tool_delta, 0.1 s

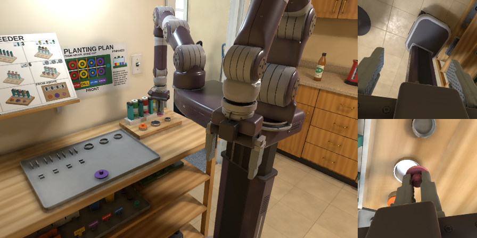R -90 550 1272, -1 100 0, 95 0 -31, 14. L 126 323 465, 0 100 0, -79 0 61, 94. Base. Camera 1538, 1 42 91, 100 -3 0

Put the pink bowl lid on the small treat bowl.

R546516510500501500486 L500500500500500500500 B500500500
